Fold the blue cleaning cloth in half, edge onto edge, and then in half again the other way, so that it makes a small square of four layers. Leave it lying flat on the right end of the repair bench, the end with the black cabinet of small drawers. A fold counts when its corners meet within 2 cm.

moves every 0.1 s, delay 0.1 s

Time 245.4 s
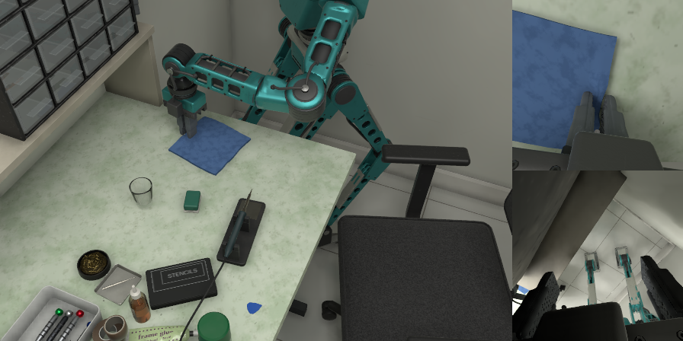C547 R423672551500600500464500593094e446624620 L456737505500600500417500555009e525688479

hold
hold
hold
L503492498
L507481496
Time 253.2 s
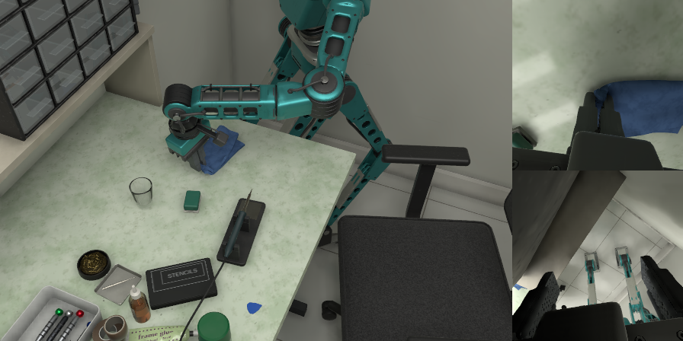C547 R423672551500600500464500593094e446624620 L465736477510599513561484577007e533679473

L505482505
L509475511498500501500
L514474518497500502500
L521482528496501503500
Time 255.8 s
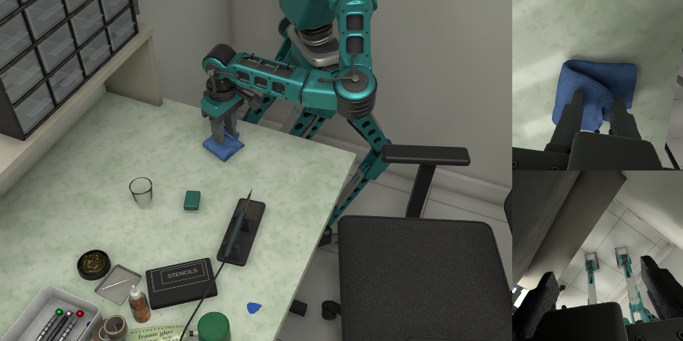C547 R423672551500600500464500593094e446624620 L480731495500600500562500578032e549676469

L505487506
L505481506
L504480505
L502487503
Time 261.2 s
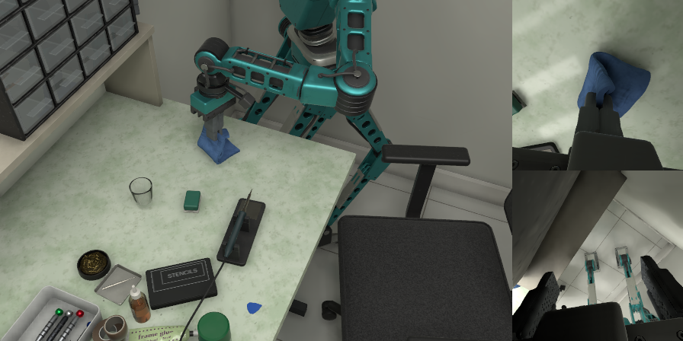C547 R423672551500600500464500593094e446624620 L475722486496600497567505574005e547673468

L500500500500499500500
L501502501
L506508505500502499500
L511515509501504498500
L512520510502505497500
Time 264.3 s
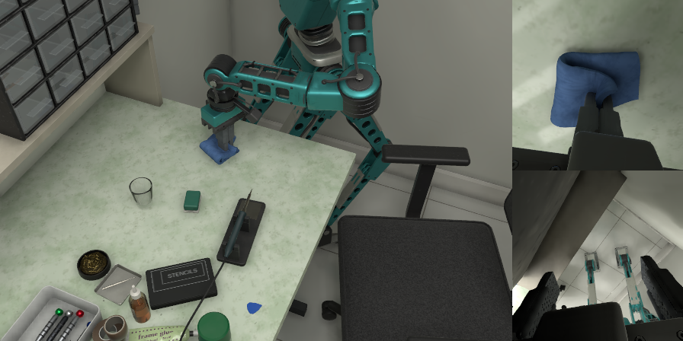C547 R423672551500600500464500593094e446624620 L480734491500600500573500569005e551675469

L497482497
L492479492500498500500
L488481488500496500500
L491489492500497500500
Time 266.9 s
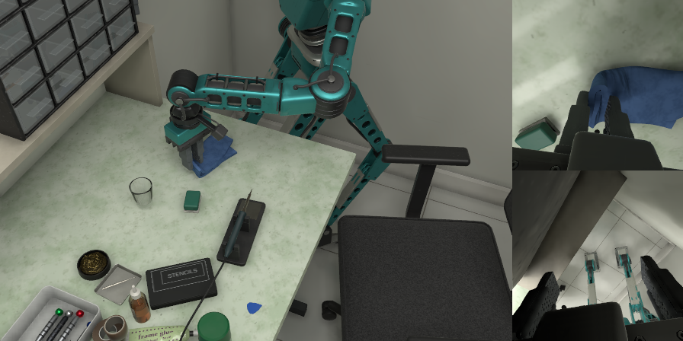C547 R423672551500600500464500593094e446624620 L462731474500600500570500572027e536678471

hold
L498495498
L495489495
L494480495
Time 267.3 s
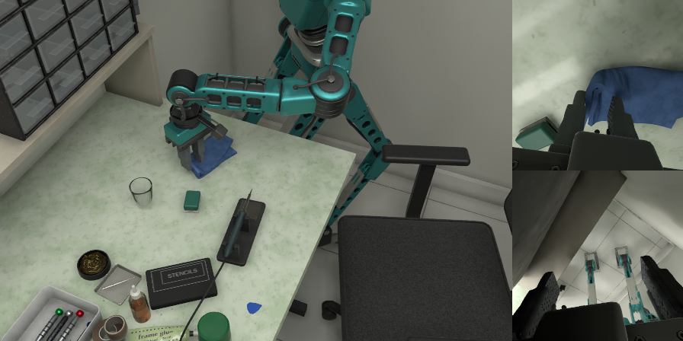C547 R423672551500600500464500593094e446624620 L462731474500600500570500572027e535677471

L496473496
L498477497
L500489499
hold
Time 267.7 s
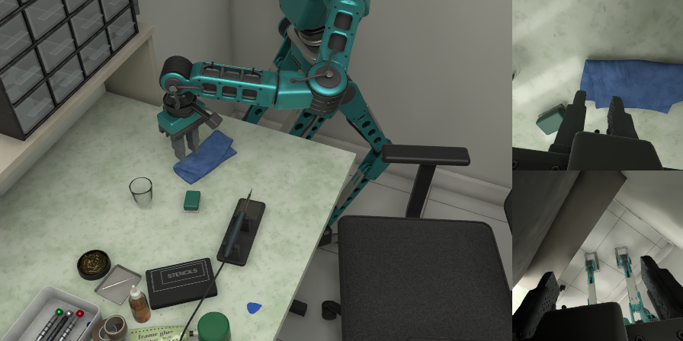C547 R423672551500600500464500593094e446624620 L460721472500600500570500572027e533674471

hold
L505500504500487500497
L510500507500475500500
L511500509500471500500
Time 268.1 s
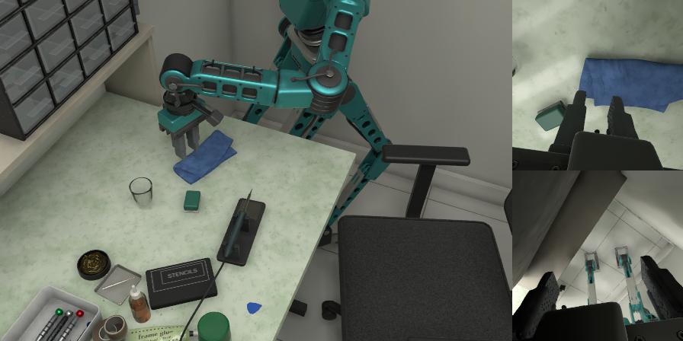C547 R423673551500600500464500593094e446624620 L461720472500600500564500577027e534674471

L511500509500471500500e510498497
L511500509500471500500
L511500508501470500500
L512501509501470500500
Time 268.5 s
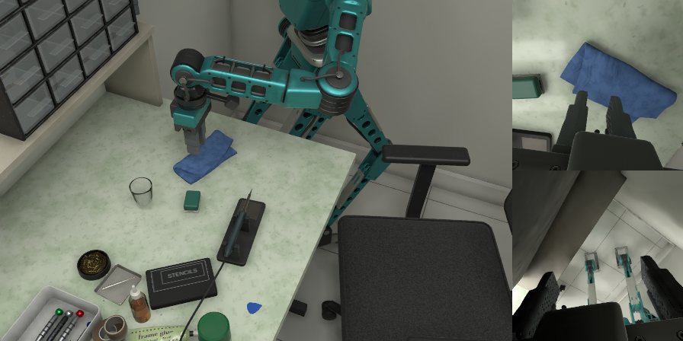C547 R423673551500600500464500593094e446624620 L466720476500600499525501597024e539674470

L512501509500470499500
L511501509500470499500
L511502509501470500500
L511503508501471500500
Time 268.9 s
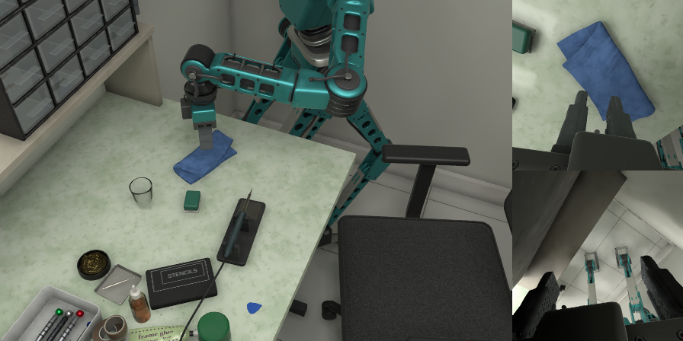C547 R423672551500600500464500593094e446624620 L471721480500600500479500598024e543675469

L511504508500471500500
L510506508500470500500
L509507507500470500500
L506508505500470500500
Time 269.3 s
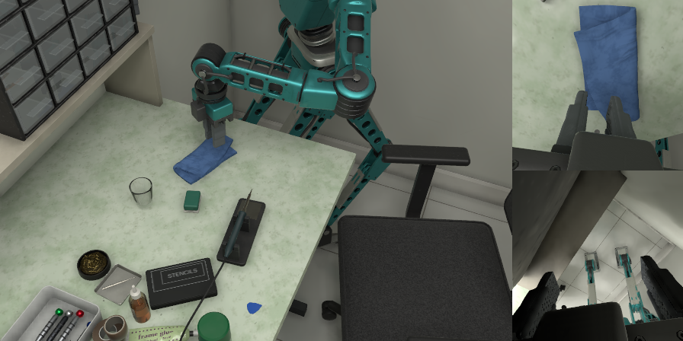C547 R423672551500600500464500593094e446624620 L476723484500600500434500575024e548676469

L503508503500472500500
L501505501500483500500
hold
hold
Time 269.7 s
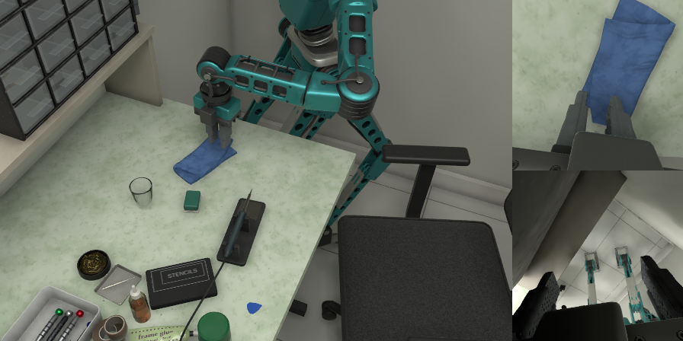C547 R423673551500600500464500593094e446624620 L477726485500600499414500551024e549677469

L501510499
L502520499
L501521499
L500516500
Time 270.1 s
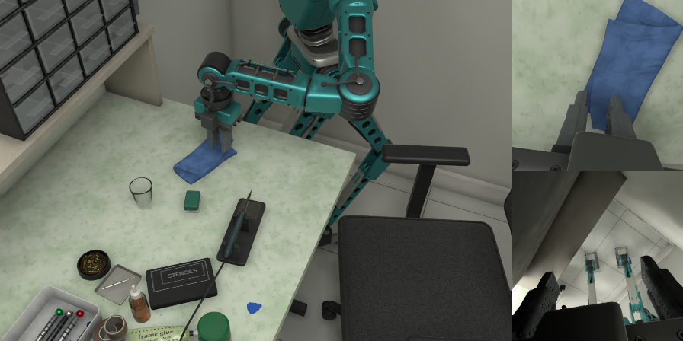C547 R423673551500600500464500593094e446624620 L478731485500600500414500551024e550679470

L500511500
L500508500
L500505500
hold
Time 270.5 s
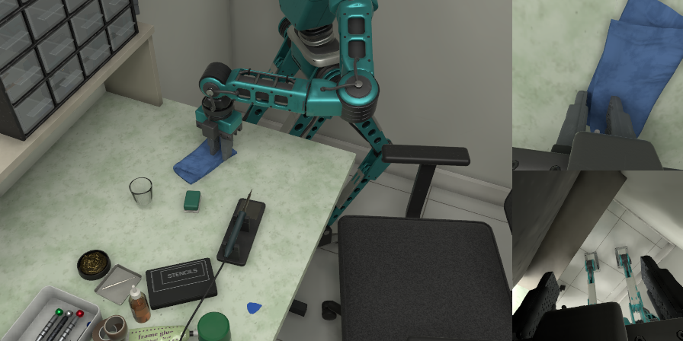C547 R423672551500600500464500593094e446624620 L478735485500600500414500551024e550680470

hold
L500500500500500500490
L500500500500500500490
L500500500500500500490
L500501500500500500490
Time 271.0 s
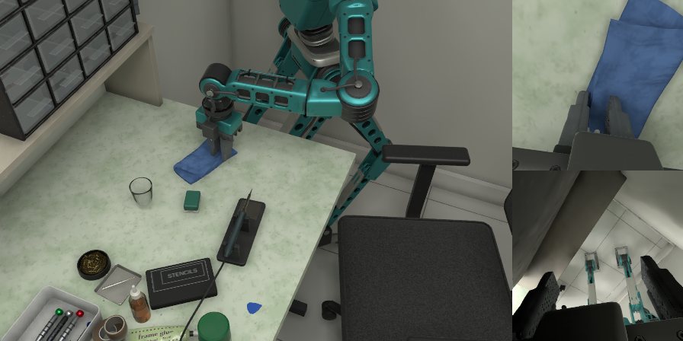C547 R423672551500600500464500593094e446624620 L478736485500600500414500551017e550680470

L500501500500500500493
L500501500500500499493
hold
L500501500500500500495
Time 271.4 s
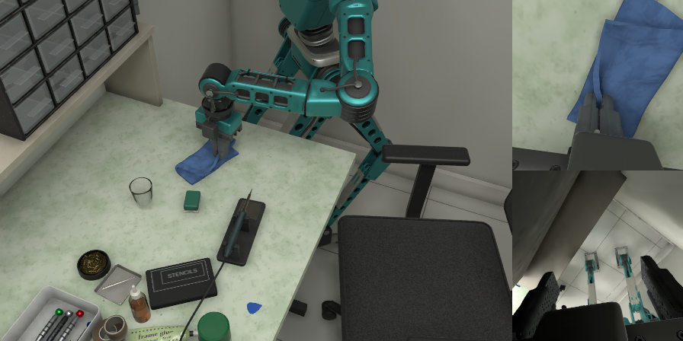C547 R423672551500600500464500593094e446624620 L478736485500600500414500551006e550680470

hold
L501501499
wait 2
L500494500500501500500
L498486500500504500500
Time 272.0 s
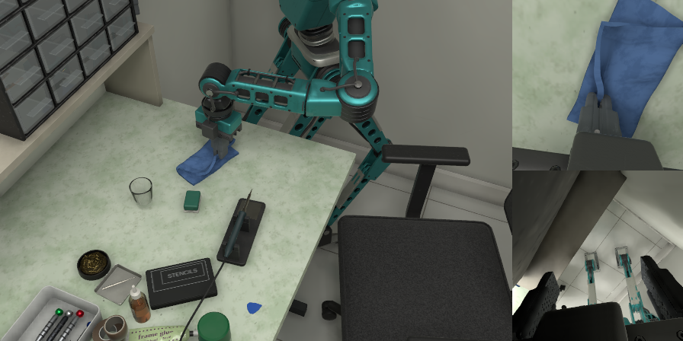C547 R423672551500600500464500593094e446624620 L478735485500600500414500551003e550680470

L494481500500509500500
L491481499500512500500e490493498
L490485498500513500500
L491490497500513500500
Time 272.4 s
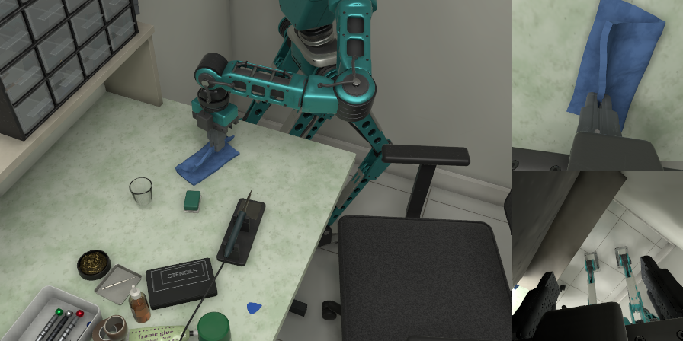C547 R423673551500600500464500593094e446624620 L475727484500600500422500563003e546677469

L494496498500508500500
L498499500500503500500
L500500500
hold
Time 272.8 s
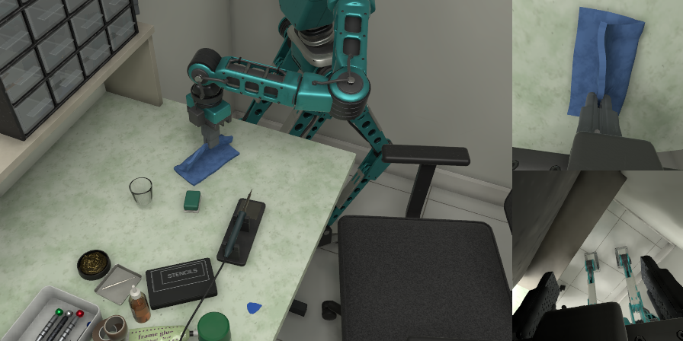C547 R423672551500600500464500593094e446624620 L473726484500600500429500570003e545677470

hold
hold
L505505496
L509511491
L509515491
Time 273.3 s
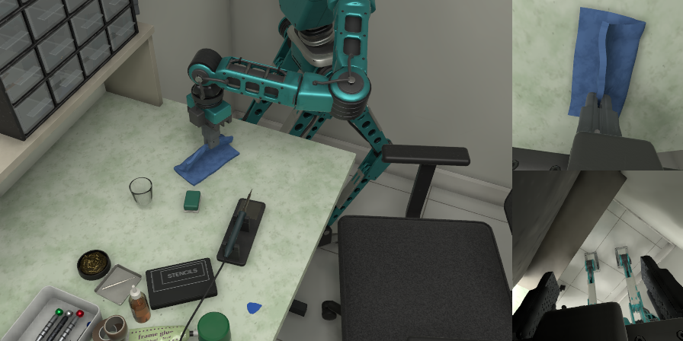C547 R423672551500600500464500593094e446624620 L474726483500600500428500570003e546677469

L507515493
L504510496
hold
hold
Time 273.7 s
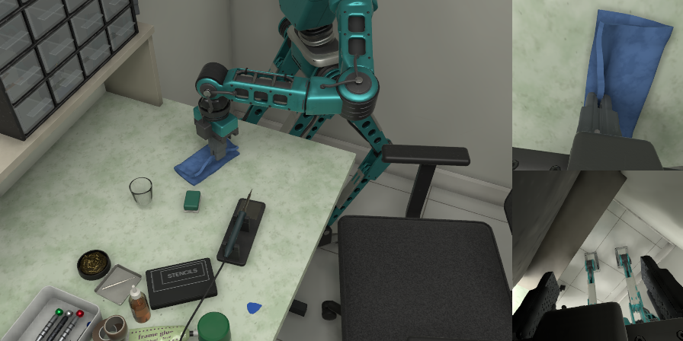C547 R423672551500600500464500593094e446624620 L477732480500600500428500570003e550677469

hold
L500500500500500500528
hold
hold
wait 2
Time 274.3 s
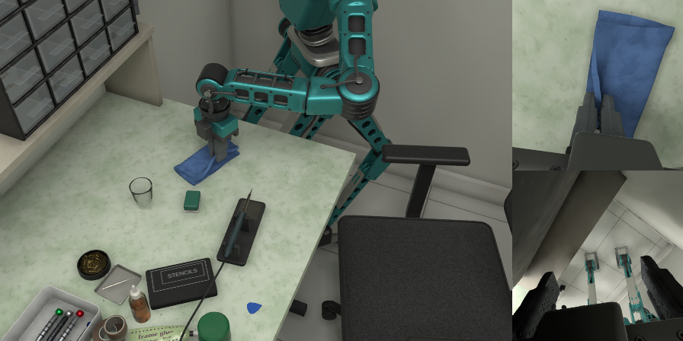C547 R423672551500600500464500593094e446624620 L477732480500600500428500570013e550677469

hold
hold
hold
L501495498501507500500
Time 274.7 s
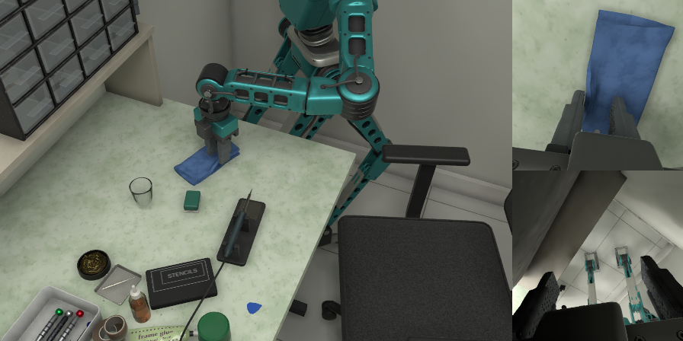C547 R423672551500600500464500593094e446624620 L477732480500600500428500570031e550677469

L501488495502519500500
L499484493503527500500
L495484492503529500500
L491485492503529500500
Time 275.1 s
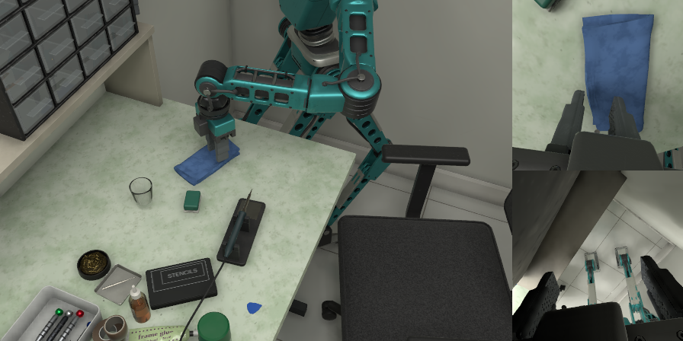C547 R423672551500600500464500593094e446624620 L476727478500600503452497588031e550675469

L487488492503529500500
L486491492503530500500
L484493493503530500500
L483495493503529500500
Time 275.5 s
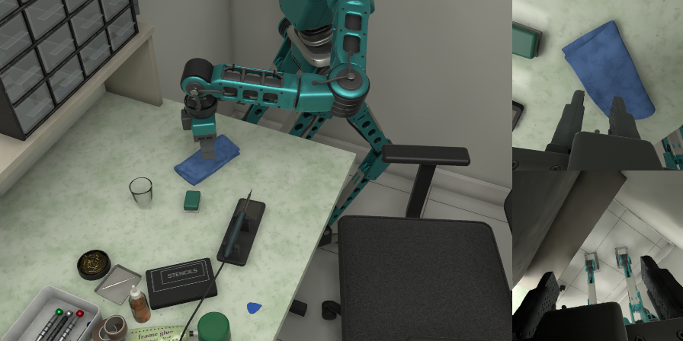C547 R423672551500600500464500593094e446624620 L471722474503600508495493600031e544675469

L483497492503529500500
L483499493503530500500
L482502493503530501500
L485505494503529501500
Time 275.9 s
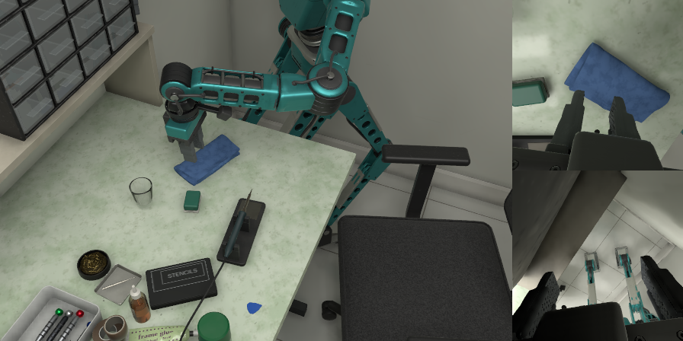C547 R423672551500600500464500593094e446624620 L462721471508599511544487589031e531675472

L490508496503529500500
L495508498502523500500
L498504499501511501500
hold
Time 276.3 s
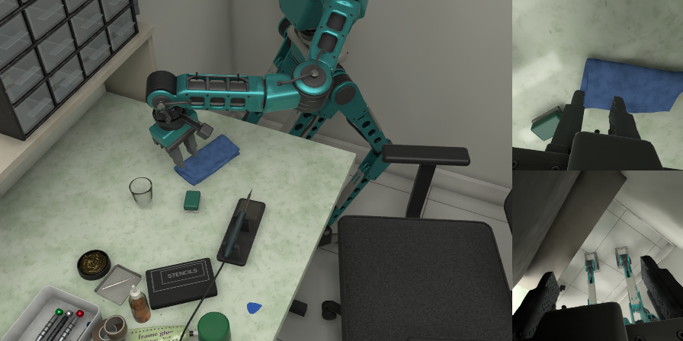C547 R423672551500600500464500593094e446624620 L459724470511599512569484570031e526676474

hold
hold
L499511499
L498522498
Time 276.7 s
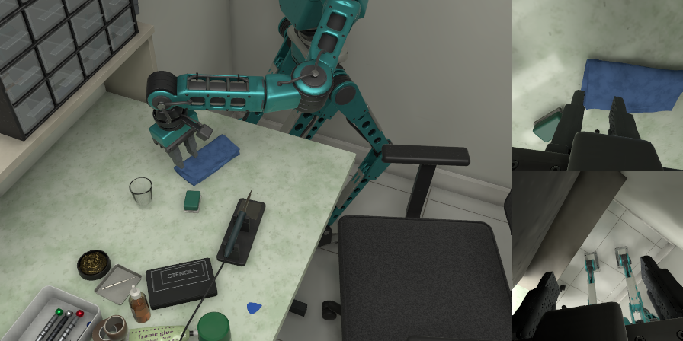C547 R423672551500600500464500593094e446624620 L459726470510599512569484570031e526676474

L499524499
L499520500e499503502
L499517500
L500516500
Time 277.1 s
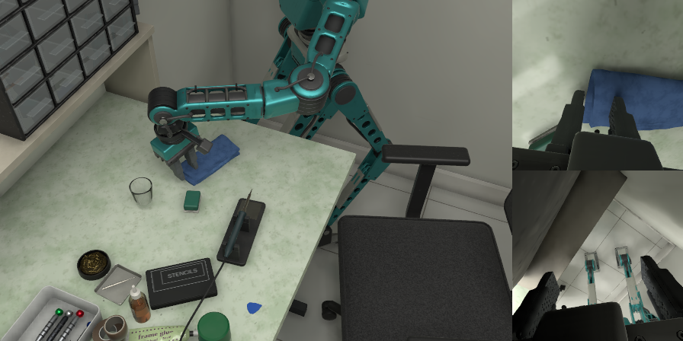C547 R423672551500600500464500593094e446624620 L459734469511599512569484570031e525678475

L501511500
hold
hold
L500504500500500499470
hold
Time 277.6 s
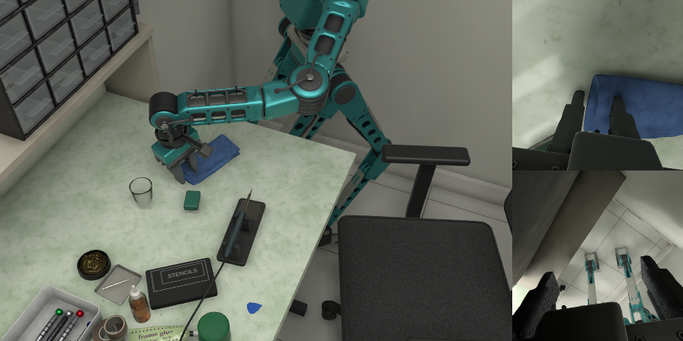C547 R423672551500600500464500593094e446624620 L459736469510599511569485570031e525679475

hold
hold
hold
hold
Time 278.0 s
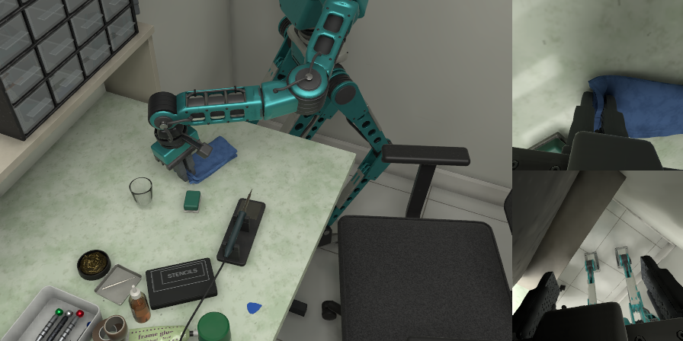C547 R423672551500600500464500593094e446624620 L459736469511599511569484570010e525679475

hold
hold
L503494501
L506482505
L511475511499500502500
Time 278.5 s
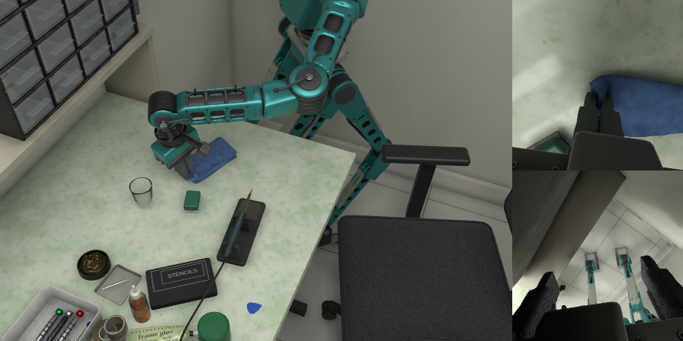C547 R423673551500600500464500593094e446624620 L459735470511599511569484570006e525679475

L516474516497500503500
L523482523496500503500
L527492529496500504500
L526503527495500505500
